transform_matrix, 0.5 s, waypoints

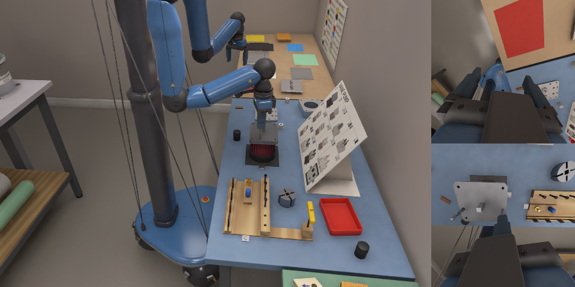R 376 -151 1011, 1 0 -100, 21 -98 0, 0. L 239 516 1002, 0 0 -100, 88 -47 0, 94. Base. Camera 344 -1159 1650, -11 80 -59, 99 12 -3
right matrix: 0.977 0.212 0.007 0.376 0.212 -0.977 -0.001 -0.151 0.006 0.002 -1.000 1.011; gripper: 0.000
left matrix: 0.470 0.883 0.000 0.239 0.883 -0.470 -0.001 0.516 -0.001 0.000 -1.000 1.002; gripper: 0.094
base: 0.000 0.000 0.000

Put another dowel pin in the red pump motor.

right matrix: 0.977 0.212 0.005 0.375 0.212 -0.977 -0.001 -0.151 0.004 0.002 -1.000 0.990
